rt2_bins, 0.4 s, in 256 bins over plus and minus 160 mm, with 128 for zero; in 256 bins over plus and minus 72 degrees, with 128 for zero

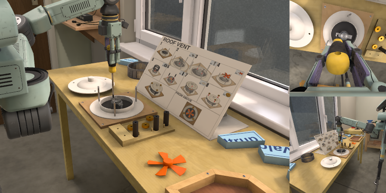R 625 340 222, 0 0 -100, 16 -99 0, 35. Base. Camera 135 -740 568, 47 78 -40, 86 -51 1

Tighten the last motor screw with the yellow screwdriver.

0 128 129 128 128 128 60 200 128 128 128
